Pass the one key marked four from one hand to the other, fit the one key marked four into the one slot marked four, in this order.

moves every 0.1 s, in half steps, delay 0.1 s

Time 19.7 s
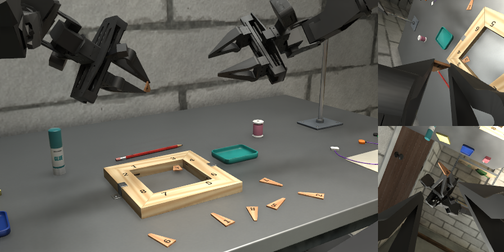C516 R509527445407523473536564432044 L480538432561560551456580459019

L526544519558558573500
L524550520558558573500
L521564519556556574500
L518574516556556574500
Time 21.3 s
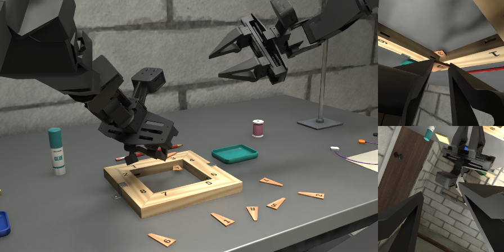C516 R510527444407523473536564432044 L486571437535570562417492555019

L513506525
L517502525
L519496524
L521488524506500499500
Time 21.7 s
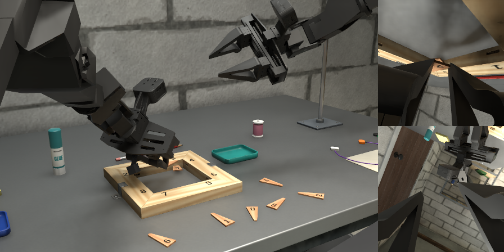C516 R510527444407523473536564432044 L486577438535570563417493555019

L520480526
L519474524
L518472521
L514470518
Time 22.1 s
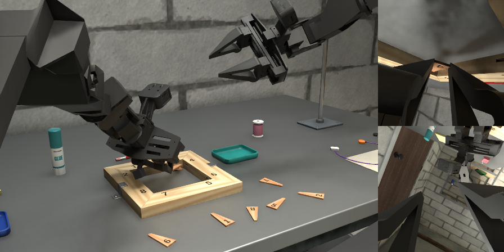C516 R510527444407523473536564432044 L488579440535570563416493554019

hold
hold
hold
L506472515
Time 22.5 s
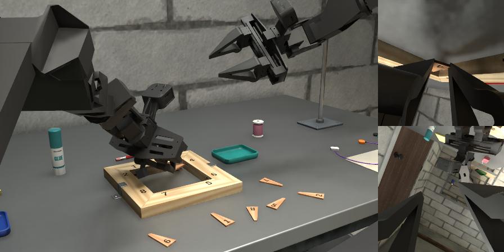C516 R510527444407523473536564432044 L489579441535570563417492555019

L509474516508500499500
L510474518
hold
L510470518509500500500
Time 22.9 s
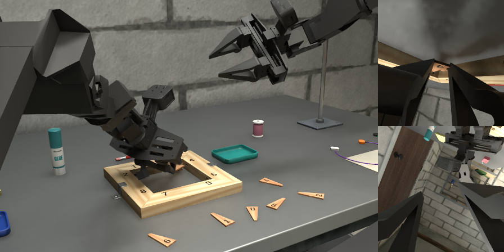C516 R510527444407523473536564432044 L489580442535570563417492555019

hold
hold
hold
hold
L508466514
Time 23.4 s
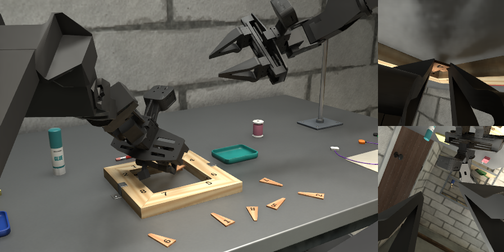C516 R510527444407523473536564432044 L490580442534570563417491555019

L509466516
L510466518
L512468519
L515468520
L518466521
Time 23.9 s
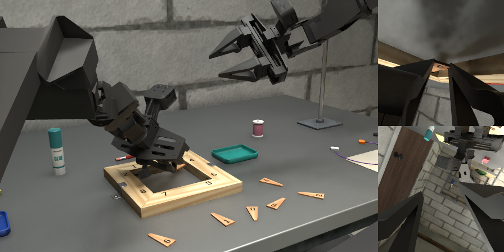C516 R510527444407523473536564432044 L490580443534569563416491554019

L517466519
hold
hold
hold
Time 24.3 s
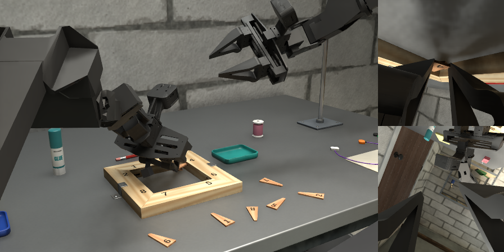C516 R510527444407523473536564432044 L491580444534570563417491554019

L515468515
L525466518
L538464518507502497500
L555462516507506497500
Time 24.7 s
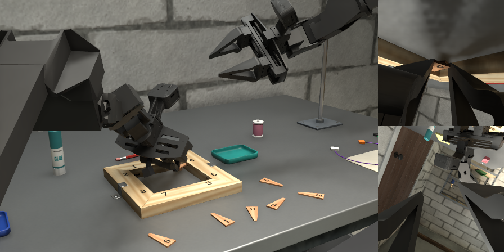C516 R510527444407524473536564432044 L492580445534570563416491554019

L571458513509508496500
L592452510509512496500
L608448508511514495500
L624444505511516495500
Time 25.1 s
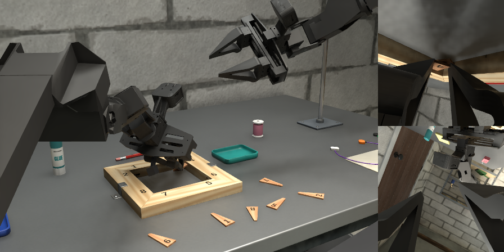C516 R510527444407524473536564432044 L494580446534569563416492554019

L625442502
L616444502
L578446503511510495500
L542448506511504495500
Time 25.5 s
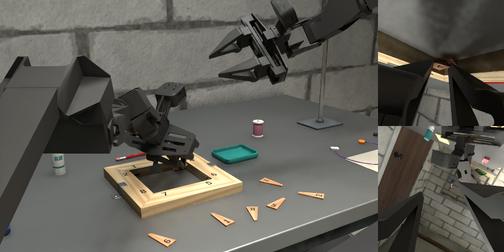C516 R510527444407524473536564432044 L495580447534570563417491554019

L532448508
L531448506
hold
hold
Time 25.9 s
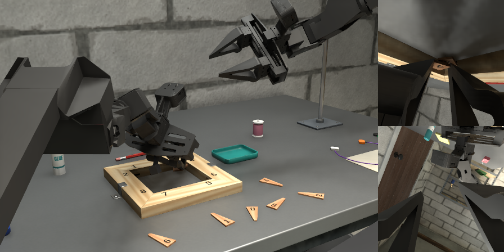C516 R510527444407524473536564432044 L495580447534569563417491554019

L508446509508500499500
L488444512509498500500
L483444512
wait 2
L492448512508498499510
L498448510508498499507
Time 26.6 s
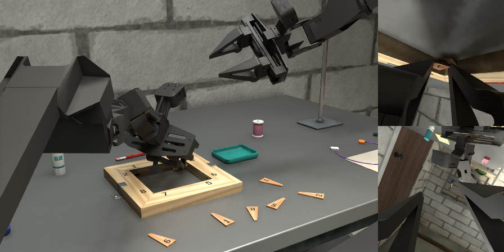C516 R510527444407524473536564432044 L495580447534569564417491555019

L494434507511498500500
L487414499
L478390484
L465366469511498500524
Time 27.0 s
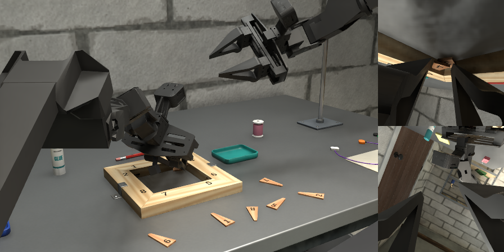C516 R510527444407524473536564432044 L494580446534569563417491554026

L452356455
L447364447
L450382450
L461400460
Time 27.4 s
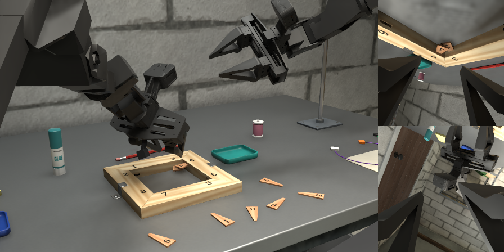C516 R510527444407524473536564432044 L489568439534570563417490555050

L474418476
hold
hold
hold
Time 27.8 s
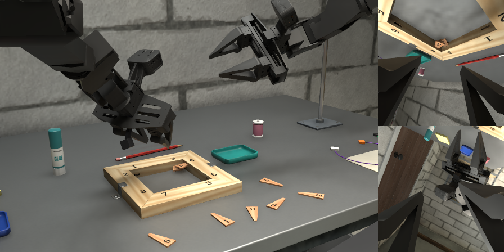C516 R510527444407524473536564432044 L485562433534569564416491554050

hold
hold
hold
hold
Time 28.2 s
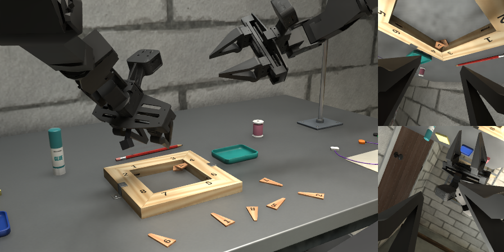C516 R510527444407524473536564432044 L485562432534570563416491554050

hold
hold
hold
hold
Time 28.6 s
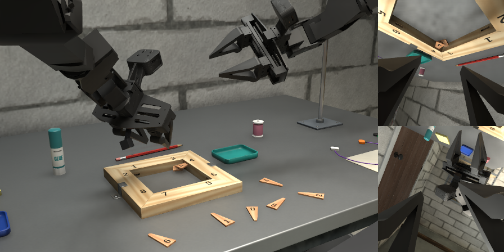C516 R510527444407524473536564432044 L485562432534570563416491554050

done
